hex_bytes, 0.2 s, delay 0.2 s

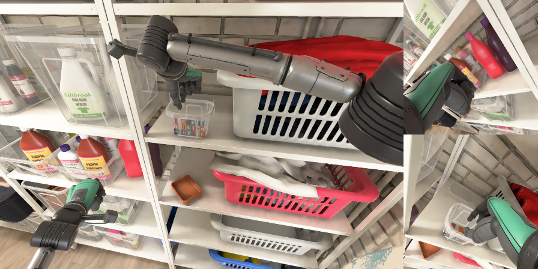R -58 217 463, -1 98 22, 27 -21 94, 7, tips 15 31 124, 16 62 126, 6 43 71, -10 40 65, -22 40 58. L -335 512 369, -10 87 49, 18 50 -85, 0, tips 21 -44 80, 18 -48 125, 6 -44 75, -10 -40 66, -22 -38 60. Camera 1529, 0 58 81, 100 0 0

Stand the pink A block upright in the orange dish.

8188128007F18017FBEDD80080080080080080080380080E800800800800800800800800800800800800FFF800800800800800800800800800800800800800800800
